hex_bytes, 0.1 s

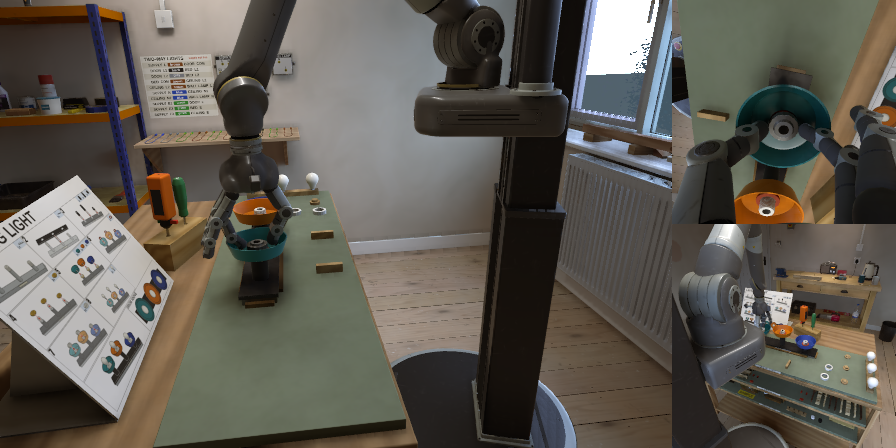R -174 341 839, 0 100 0, -97 0 -25, 40, tips 0 -33 176, 30 95 176, 0 30 178, -30 100 175. Base. Camera 476, -1 35 94, 100 3 0

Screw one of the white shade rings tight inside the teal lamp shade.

7FB7FD797800800800A738007E380080086F7C580081D80080084E7D2800800800
